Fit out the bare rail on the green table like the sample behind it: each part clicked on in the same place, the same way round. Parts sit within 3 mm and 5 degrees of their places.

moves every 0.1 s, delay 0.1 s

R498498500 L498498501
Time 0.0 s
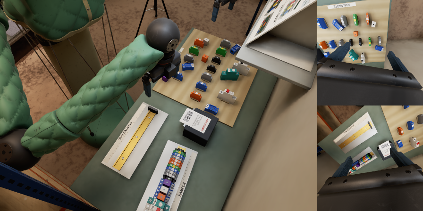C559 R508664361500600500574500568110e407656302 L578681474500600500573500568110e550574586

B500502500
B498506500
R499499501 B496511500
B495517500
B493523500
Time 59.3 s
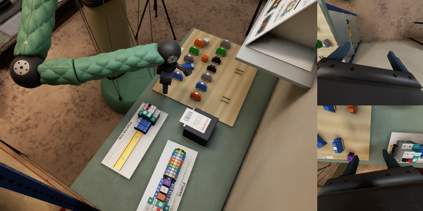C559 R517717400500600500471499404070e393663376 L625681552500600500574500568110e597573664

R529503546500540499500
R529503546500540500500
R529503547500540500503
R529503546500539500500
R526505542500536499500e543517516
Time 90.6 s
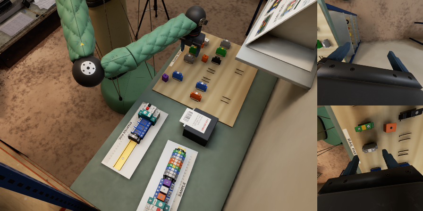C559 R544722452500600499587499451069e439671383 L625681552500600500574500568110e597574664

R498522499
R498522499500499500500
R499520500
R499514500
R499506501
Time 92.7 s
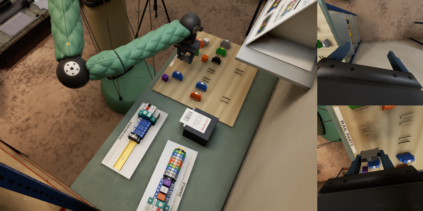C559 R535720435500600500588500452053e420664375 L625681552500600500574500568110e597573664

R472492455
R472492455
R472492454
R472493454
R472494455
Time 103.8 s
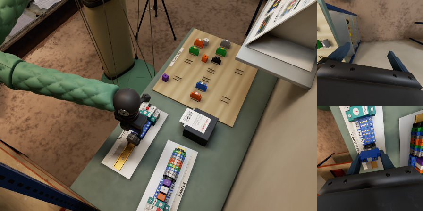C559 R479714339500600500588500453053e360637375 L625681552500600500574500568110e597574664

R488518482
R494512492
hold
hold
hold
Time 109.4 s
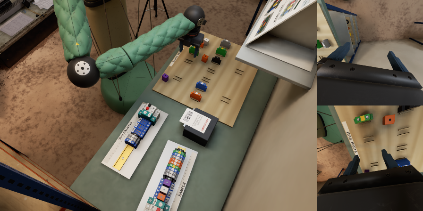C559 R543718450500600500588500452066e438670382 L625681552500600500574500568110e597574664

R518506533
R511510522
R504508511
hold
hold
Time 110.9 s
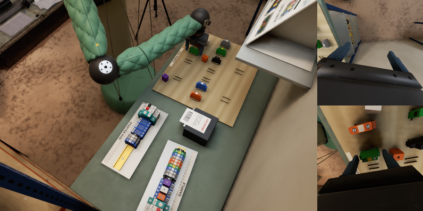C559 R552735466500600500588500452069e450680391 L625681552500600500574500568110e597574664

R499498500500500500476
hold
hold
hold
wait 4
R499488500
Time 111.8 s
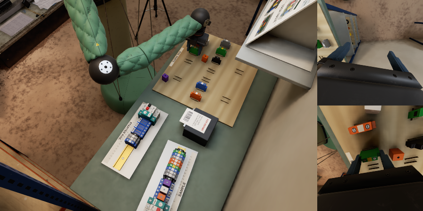C559 R552735466500600500588500452053e450679391 L625681552500600500574500568110e597574664

R497478498
R490477485
R481482470
R474485459
R472488456
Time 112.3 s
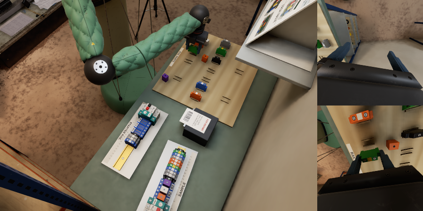C559 R549727459500600500588499452053e445675386 L626681552499600500574500568110e597574664

R472490454
R472490455
R473491456
R473491456
R472491456
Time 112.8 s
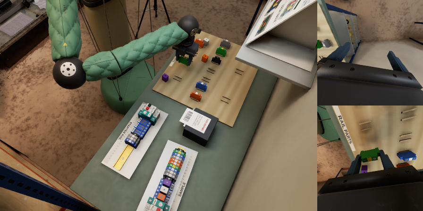C559 R534722435500600500588500452053e422665376 L625681552500600500574500568110e597573664

R472491455
R472492455
R472492455
R472491455
R472490454
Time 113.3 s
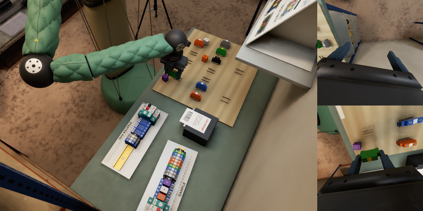C559 R519717408500600500588500452053e396654371 L625681552500600500574500568110e597573664

R472491456
R472492456
R472491455
R472491454
R472492455
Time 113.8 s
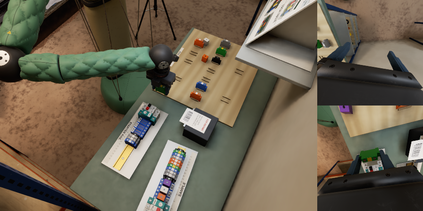C559 R505713384500600500588500452053e377645371 L625681552500600500574500568110e597573664

R472492455
R472491456
R472492455
R472493455e485488502
R472495455e487489502
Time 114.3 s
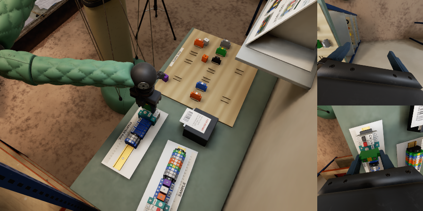C559 R490709359500600500588500452053e364638373 L625681552500600500574500568110e597574664

R472498454e489492502
R472503455
R474510459
R478517465
R484523476
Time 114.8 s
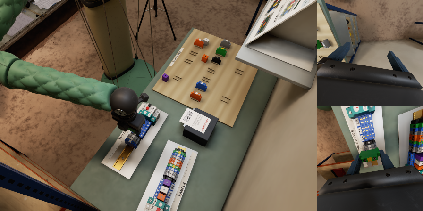C559 R478711338500600500588500452053e358635375 L625681552500600500574500568110e597574664

R491523487
R496515496
hold
hold
hold
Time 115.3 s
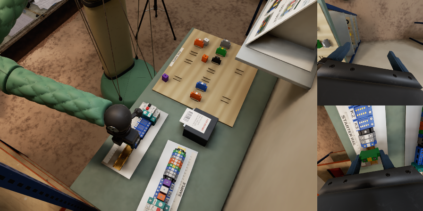C559 R474720330500600500588500452053e358637375 L625681552500600500574500568110e597574664

R500512501500499500500
R501525502
R501529502
R500525502
R499518501
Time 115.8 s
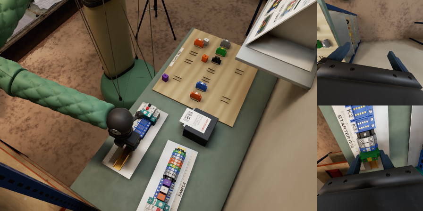C559 R474729331500600500588500453053e360641376 L625681552500600500574500568110e597574664

R498511501
R499511501
R499513501
R499516501
R499517501
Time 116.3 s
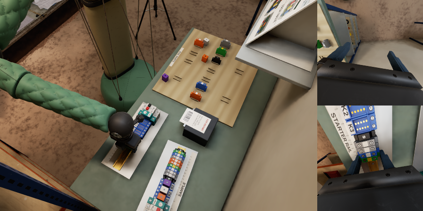C559 R474734331500600500588499453053e361643376 L625681552500600500574500568110e597574664

R499508501
R499498501
R499496501
hold
hold
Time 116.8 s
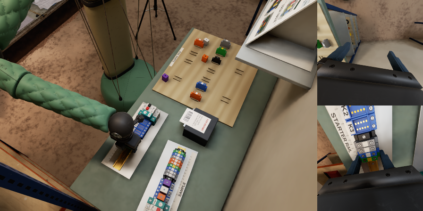C559 R474734331500600500588500453053e360643376 L626681551499600500574500568110e597574664

hold
R499496501500500500510
R499496501500500500507
hold
hold
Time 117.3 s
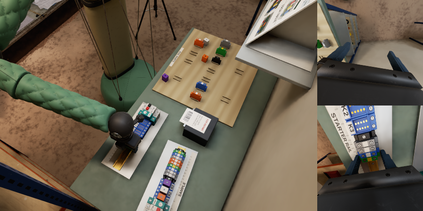C559 R474734331500600500588500453063e360643376 L625681552500600500574500568110e597573664

R500496501
R501483501
R503469503e504490496
R512464511e509490494
R523466521500500500503
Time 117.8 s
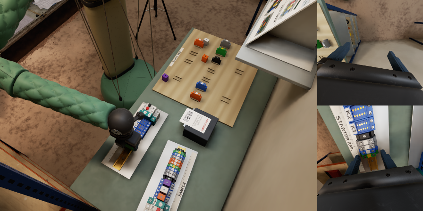C559 R475725332500600500588500453060e360639375 L625681552500600500574500568110e597573664

R533479530
R540490534
R543499536
R543500535500501500500
R542499536
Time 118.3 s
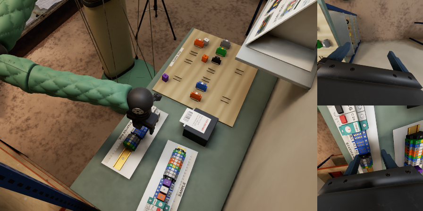C559 R493718347500600500588500453063e370642372 L625681552500600500574500568110e597574664

R541498536
R541499536500500500503
R541499536e545511496
R543499536e547510497
R542498534500501500500
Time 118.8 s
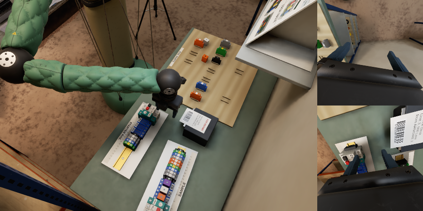C559 R516718366500600500588500452066e390648370 L625681552500600500574500568110e597573664

R541500536
R540499535
R539499534
R537500532500500499503
R530506526
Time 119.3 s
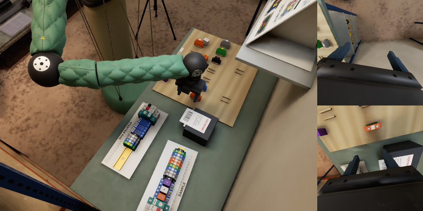C559 R539718385499600500587501451066e413653371 L626681552499600500574500568110e597573664

R520510518
R509508509
R502502503
hold
hold
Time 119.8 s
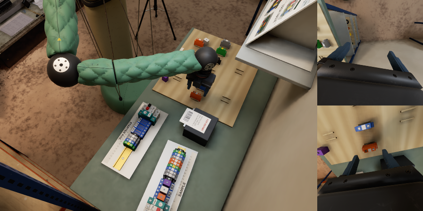C559 R549722393500600500587500451069e424657373 L625681552499600500574500568110e597573664

hold
hold
R499509500
R498518500
R498523500
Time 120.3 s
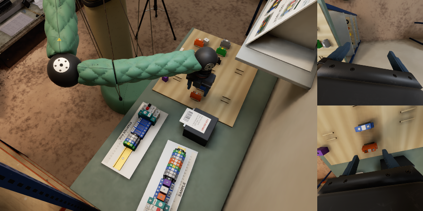C559 R549723393500600500587500451069e424658373 L625681552500600500574500568110e597573664

R499523499
R499519500
R498514500
R498507500
hold
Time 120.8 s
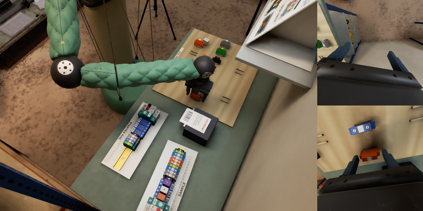C559 R549734393500600500587500451069e424662375 L625681552500600500574500568110e597573664

hold
R499499500500500500476
hold
hold
R498498500
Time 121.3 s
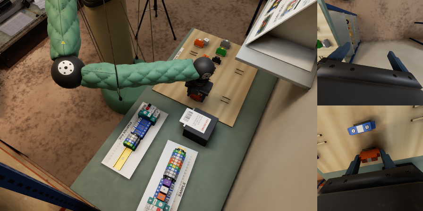C559 R549735393500600500587500451053e425663376 L625681552500600500574500568110e597573664

hold
hold
hold
R499499500500500499490
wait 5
R498488500
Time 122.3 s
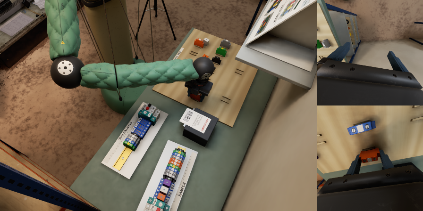C559 R549735393500600500587500451053e424663376 L625681552500600500574500568110e597573664

R498476500
R494463496
R487457491
R477460482
R467468475
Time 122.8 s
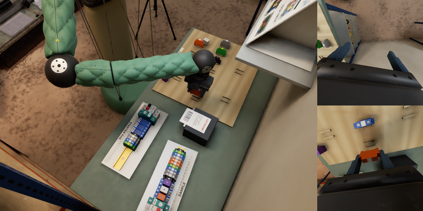C559 R547721391501600500587499451053e421656373 L625681552499600500574500568110e597573664

R460476468
R458486466
R457493465
R456496464
R456499465
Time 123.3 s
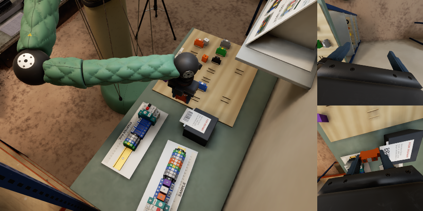C559 R527711375501600500587499451053e400648369 L625681552500600500574500568110e597573664

R457501466
R456501464
R456501464500499501500
R455502464
R456503465
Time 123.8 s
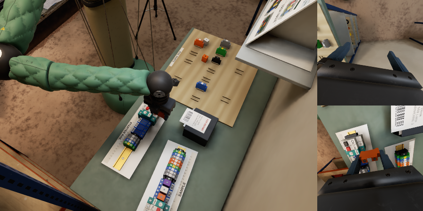C559 R504712355500600500588500452053e379643370 L625681552500600500574500568110e597573664

R456503464
R458504465
R457507465e479491505
R460510469
R469513475
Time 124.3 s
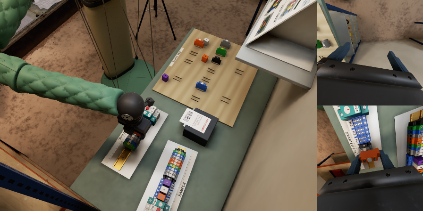C559 R481715336500600500588500452053e362637374 L625681552500600500574500568110e597573664

R478515483
R489510492
hold
hold
hold
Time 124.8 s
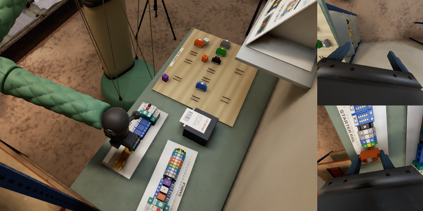C559 R472720328500600500588500452053e358637376 L625681552500600500574500568110e597574664

hold
hold
R500512501500500499500
R502525501
R501529502
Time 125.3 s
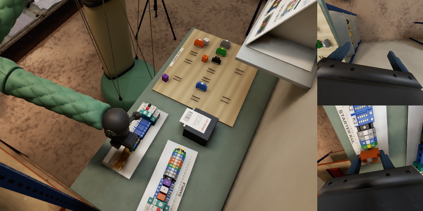C559 R472726328500600500588500452053e359639376 L625681552500600500574500568110e597574664

R501525502
R500518501
R499512501
R499511501
R499513501
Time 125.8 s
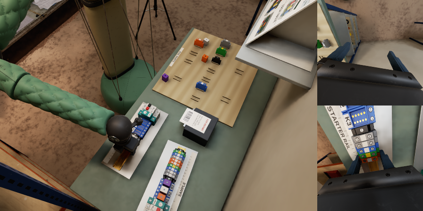C559 R473735328500600500588500452053e361643376 L625681552500600500574500568110e597573664

R499516501
R499517501
R499508501
R499498501
R499496501
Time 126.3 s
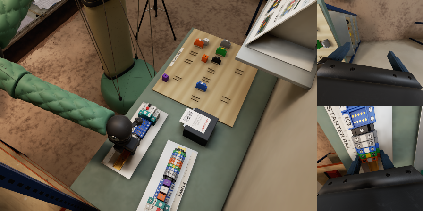C559 R473735328500600500588500452053e361643376 L625682552499600500574500568110e598575664

hold
hold
hold
R500496501500500499510
R500496501500500499507
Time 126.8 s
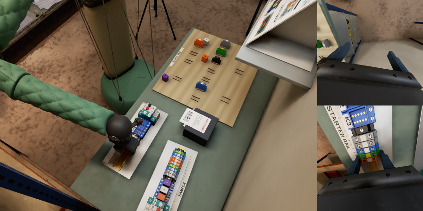C559 R473735328500600500588500452053e360643376 L625681552500600500574500568110e597573664

hold
hold
R499497500
R499484501
R501470505
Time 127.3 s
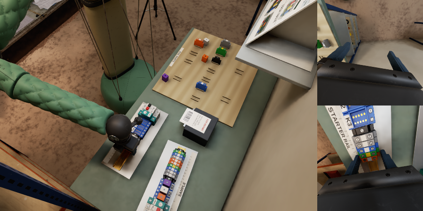C559 R473733328501600500588499452060e360642376 L625681552500600500574500568110e597573664

R507463514
R513465526
R520477537e510497495
R525491545
R527498546
